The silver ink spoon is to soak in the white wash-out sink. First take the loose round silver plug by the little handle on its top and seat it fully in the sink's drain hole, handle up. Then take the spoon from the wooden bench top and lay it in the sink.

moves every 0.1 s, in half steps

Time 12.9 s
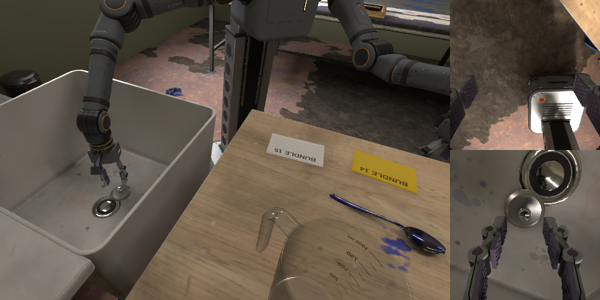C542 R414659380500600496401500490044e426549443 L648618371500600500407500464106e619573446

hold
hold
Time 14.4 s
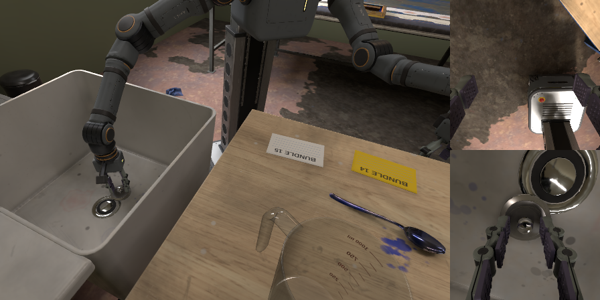C542 R414669381501600497401500490036e432566448 L648618371500600500407500464106e619573446

hold
hold
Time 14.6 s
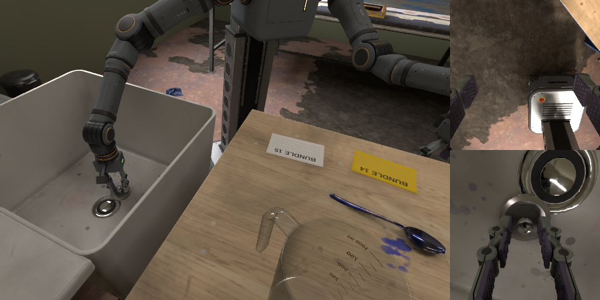C542 R414669381501600496401500490025e432566448 L648618371500600500407500464106e619573446

hold
hold
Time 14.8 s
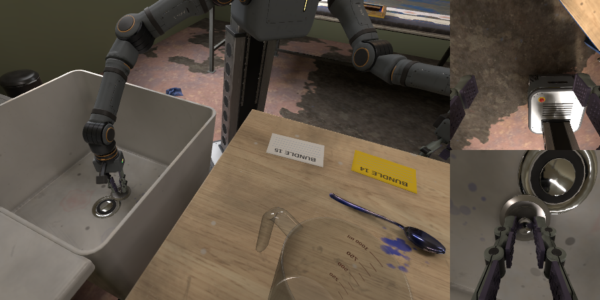C542 R414669381501600496401500490019e431566448 L648618371500600500407500464106e619573446

hold
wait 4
R501494504
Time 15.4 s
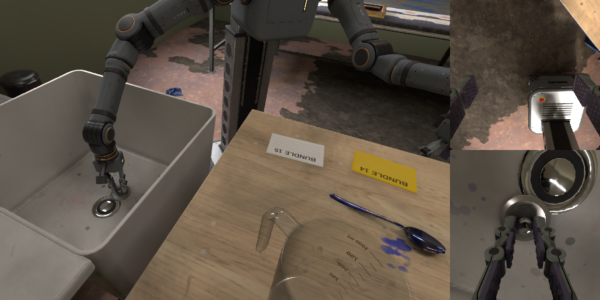C542 R414669381501600496401500490019e432566448 L648618371500600500407500464106e619573446

hold
hold
